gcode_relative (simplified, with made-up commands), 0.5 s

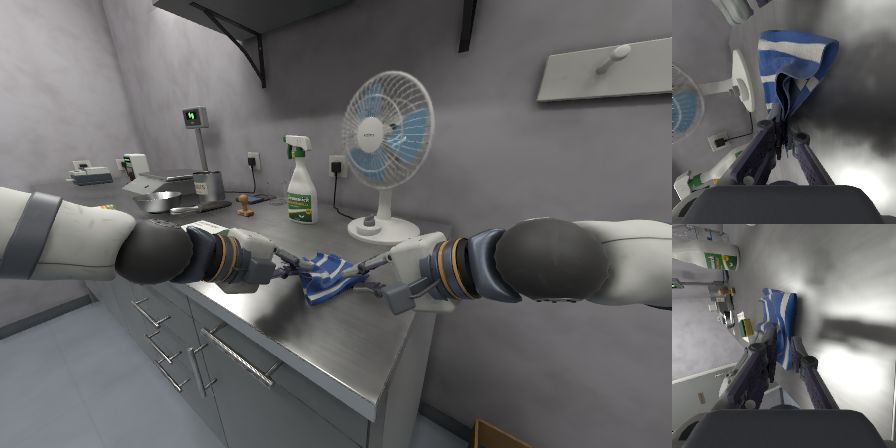R 461 -127 951, 75 43 -51, -44 -25 -86, 18. L 546 -31 936, 55 -67 -49, -24 43 -87, 3. Camera 164 -20 1160, 92 -20 -34, -21 -98 0

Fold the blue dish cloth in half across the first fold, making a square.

T1 G91 G1 X-12.9 Y-8.4 Z74.7 A-8.3 B14.3 C-1.1 S52.3
T2 G91 G1 X0.0 Y0.0 Z0.0 A0.0 B0.0 C0.0 S0.0
